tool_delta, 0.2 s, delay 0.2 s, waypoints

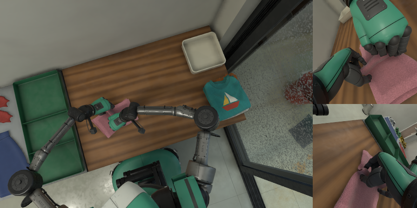R -199 1143 82, -9 99 13, -83 0 -56, 1, tips 15 36 123, 16 59 124, 6 45 62, -10 43 56, -22 42 51. L -261 1144 157, 1 100 0, -83 1 -56, 20, tips 15 -22 124, 15 -71 126, 6 -43 74, -10 -40 66, -21 -39 59. Base. Camera 1164, 0 99 17, 100 0 0

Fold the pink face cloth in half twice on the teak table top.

R500505500502500501499t501511497i501491497m500500501r500499500l501499500 L500505502500500500495t500497500i500506499m500500499r500499500l500500501 B500499500
